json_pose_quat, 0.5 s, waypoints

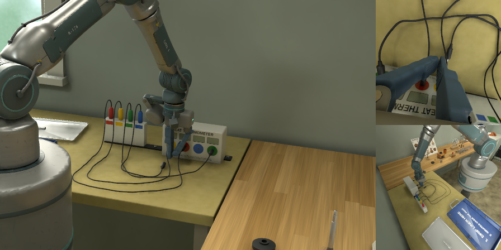R 615 -43 900, 0 1 -100, -37 93 0, 2. Base. Camera -741 -1085 1636, 76 55 -35, 60 -80 4
{"arm": {"position": [0.615, -0.043, 0.900], "rotation": [0.003, -0.188, 0.982, 0.002], "gripper": 0.002}, "base": [0.000, 0.000, 0.000]}

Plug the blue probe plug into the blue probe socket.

{"arm": {"position": [0.599, -0.035, 0.891], "rotation": [-0.017, -0.206, 0.974, 0.090], "gripper": 0.015}}
